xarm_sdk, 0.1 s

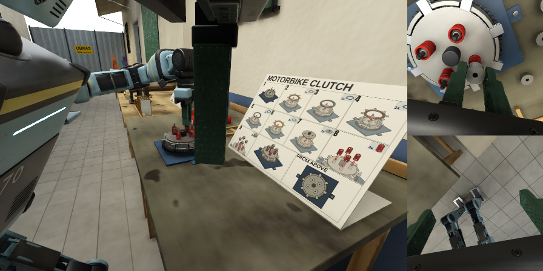R 398 -338 253, 0 0 -100, -35 -94 0, 110. L 478 273 100, 0 1 -100, 47 88 0, 22. Base. Camera 389 -398 307, 21 91 -36, 98 -22 1
right.set_servo_cartesian([398.4, -338.3, 252.5, 180.0, 0.0, -20.7])
right.set_gripper_position(850)
left.set_servo_cartesian([477.5, 272.7, 99.9, 179.8, -0.4, 151.8])
left.set_gripper_position(171)
base.move(0.0, 0.0, 0.0)

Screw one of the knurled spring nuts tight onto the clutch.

right.set_servo_cartesian([398.1, -338.1, 252.7, 180.0, 0.0, -20.7])
left.set_servo_cartesian([477.4, 273.0, 100.2, 179.8, -0.4, 151.8])
left.set_gripper_position(287)
